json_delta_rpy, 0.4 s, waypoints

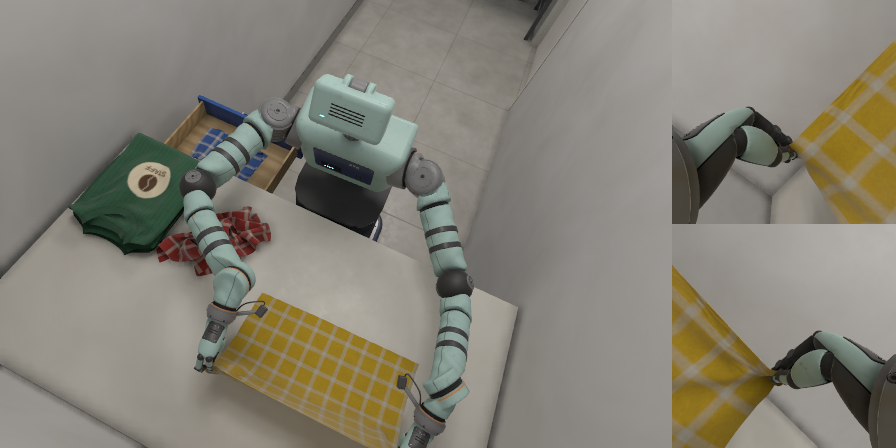R 782 -71 988, 54 1 -84, 84 2 54, 0, tips 12 37 105, 19 40 105, 3 40 106. L 802 378 989, 49 -5 -87, -87 10 -49, 0, tips 13 -35 104, 18 -40 105, 4 -35 103. Base. Camera 787 141 1898, -45 -9 -89, -38 92 10

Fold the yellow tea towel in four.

{"right": {"position": {"x": 0.2, "y": -0.5, "z": 0.8}, "rotation": {"roll": 0.1, "pitch": 0.2, "yaw": 0.0}, "thumb": {"thumb_x": 6.9, "thumb_y": 36.8, "thumb_z": -24.5}, "index": {"index_x": -5.0, "index_y": -25.7, "index_z": -16.6}, "middle": {"middle_x": 2.0, "middle_y": -13.8, "middle_z": -8.4}}, "left": {"position": {"x": 0.1, "y": 0.3, "z": 0.9}, "rotation": {"roll": 0.0, "pitch": 0.0, "yaw": -0.1}, "thumb": {"thumb_x": 5.6, "thumb_y": -35.7, "thumb_z": -22.9}, "index": {"index_x": -4.5, "index_y": 24.9, "index_z": -15.2}, "middle": {"middle_x": 1.7, "middle_y": 9.6, "middle_z": -6.3}}, "base": {"forward": -0.1, "left": 0.1, "turn_left": 0.0}}
